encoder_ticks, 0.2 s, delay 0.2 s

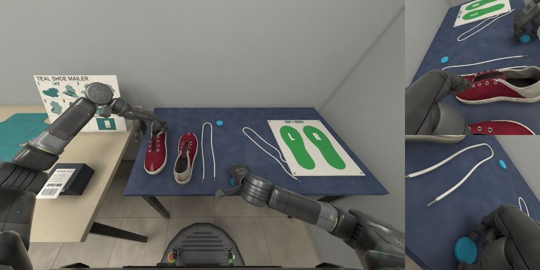R joints 26 43 -62 133 5 -89 57, 340 -147 15, 3 -14 -99, 99 17 0, 21, tips 15 21 124, 15 70 125, 7 43 70, -10 40 63, -21 39 57. L joints 58 49 -44 91 99 -83 -28, 467 213 175, -23 -11 -97, -42 91 0, 96, tips 15 12 123, 21 -106 124, 4 -106 125, -13 -107 122, -28 -104 102. Torso joints 276. Base. Head 0 46. Camera 98 1 603, 66 0 -75, 0 -100 0
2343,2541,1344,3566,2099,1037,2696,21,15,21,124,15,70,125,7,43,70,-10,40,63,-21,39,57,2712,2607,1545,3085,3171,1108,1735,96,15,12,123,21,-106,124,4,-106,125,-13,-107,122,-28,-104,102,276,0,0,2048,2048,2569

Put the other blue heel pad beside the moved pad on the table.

2355,2539,1353,3566,2118,1030,2689,6,15,27,123,16,63,124,7,44,66,-10,41,59,-21,40,53,2712,2607,1544,3085,3171,1108,1735,96,15,12,123,21,-106,124,4,-106,125,-13,-107,122,-28,-104,102,276,0,0,2048,2048,2569
